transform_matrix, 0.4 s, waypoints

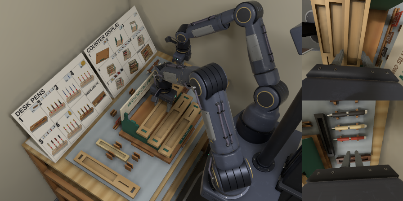R 521 -299 925, 0 0 -100, 1 -100 0, 13. L 456 -9 962, 0 1 -100, 100 -1 0, 53. Base. Camera 67 712 2058, 32 -52 -79, -84 -54 1
right matrix: 1.000 0.010 0.000 0.521 0.010 -1.000 0.003 -0.299 0.000 -0.003 -1.000 0.925; gripper: 0.013
left matrix: 0.007 1.000 0.001 0.456 1.000 -0.007 0.015 -0.009 0.015 0.001 -1.000 0.962; gripper: 0.053
base: 0.000 0.000 0.000

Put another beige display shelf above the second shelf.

right matrix: 1.000 0.010 0.000 0.521 0.010 -1.000 0.002 -0.299 0.000 -0.002 -1.000 0.925
left matrix: 0.005 1.000 -0.001 0.456 1.000 -0.005 0.004 -0.009 0.004 -0.001 -1.000 0.955; gripper: 0.043
